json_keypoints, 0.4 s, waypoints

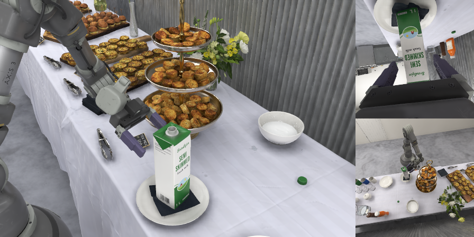R 299 -298 172, -38 -80 -46, 90 -43 0, 94. Camera -357 -519 703, 81 20 -55, 23 -97 0
{"arm": {"points": [345.1, -202.2, 227.4, 247.7, -273.5, 171.8, 350.5, -322.8, 171.9]}}

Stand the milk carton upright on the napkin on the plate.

{"arm": {"points": [353.5, -184.9, 265.3, 255.9, -256.0, 209.9, 358.5, -305.6, 210.0]}}
